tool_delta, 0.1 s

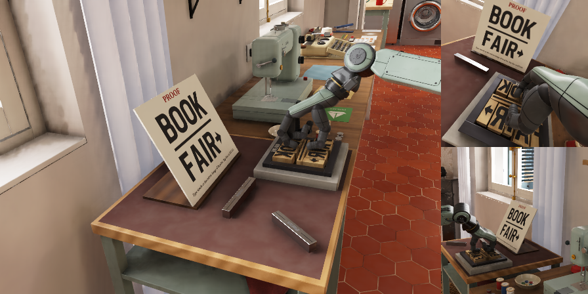R 185 437 845, -10 96 -26, -91 2 41, 10, tips 23 35 128, 24 76 131, 8 53 85, -13 49 76. Base. Camera 484, -3 44 90, 100 6 0

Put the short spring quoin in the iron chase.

R500500500500500500499t500502500i500501500m500500504r500500503 B500500500
